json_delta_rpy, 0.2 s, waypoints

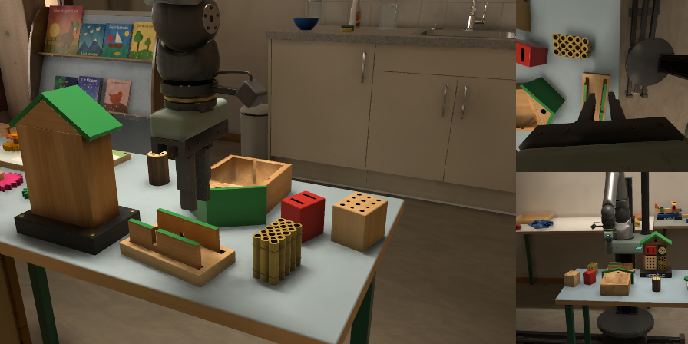R 424 -29 122, 0 0 -100, -100 -4 0, 23. Camera -61 -354 376, 84 41 -36, 43 -90 0

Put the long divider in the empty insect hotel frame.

{"arm": {"position": {"x": -2.1, "y": 35.1, "z": -30.0}, "rotation": {"roll": 0.0, "pitch": 0.0, "yaw": -10.0}}}
